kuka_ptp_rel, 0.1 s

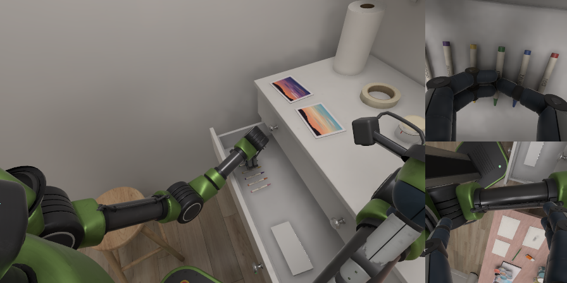R joints 23 79 119 -3 108 2, 256 -289 1066, -23 11 -97, 86 -44 -25, 126, tips 0 -75 146, 12 74 147, -12 74 147. L joints -20 39 60 145 84 63, 688 66 481, -7 0 -100, 70 71 -5, 0, tips 0 9 129, 12 -7 131, -12 -7 131. Torso joints 224. Camera 117 -207 1361, 53 42 -74, 48 -87 -15

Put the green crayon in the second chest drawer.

L: SET_thumb({thumb_x 0.0, thumb_y 3.0, thumb_z 1.0})
L: SET_index({index_x 0.0, index_y -3.0, index_z 1.1})
L: SET_middle({middle_x 0.0, middle_y -3.0, middle_z 1.1})
